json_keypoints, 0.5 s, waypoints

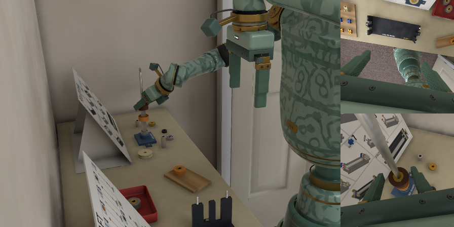R 528 -429 152, 52 -56 -64, -74 -67 0, 57. L 421 278 419, 1 -1 -100, 1 -100 1, 110. Base. Camera 722 958 671, -20 -91 -37, -97 23 -4
{"right": {"points": [466.1, -361.7, 229.8, 556.7, -403.1, 152.6, 499.5, -455.3, 152.3]}, "left": {"points": [419.9, 279.0, 538.8, 421.1, 213.2, 419.3, 420.0, 343.2, 418.4]}, "base": [0.0, 0.0, 0.000]}

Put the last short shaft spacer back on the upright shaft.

{"right": {"points": [423.5, -331.7, 231.8, 514.6, -372.1, 154.5, 458.0, -424.8, 154.1]}, "left": {"points": [419.8, 279.0, 538.9, 421.0, 213.2, 419.4, 419.9, 343.2, 418.5]}, "base": [0.1, 0.2, 0.000]}
